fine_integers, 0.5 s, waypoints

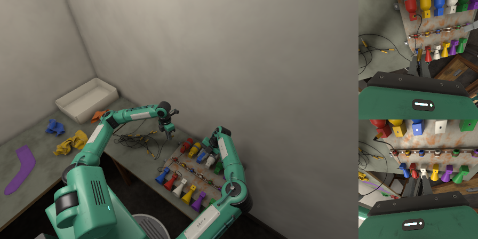R 638 -33 197, -48 21 -85, 14 -94 -31, 22. L 567 175 264, -7 -24 -97, -18 -95 25, 10. Base. Camera 154 -285 1145, 48 44 -76, 69 -73 1
63774,-3262,19669,-27646,-3110,6891,2190,56736,17518,26378,28831,-2768,-643,953,0,0,0

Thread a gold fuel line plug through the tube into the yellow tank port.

64456,-659,16506,-27638,-3110,6890,2690,55438,8024,14893,28076,-3778,-2616,0,-6,-26,-3
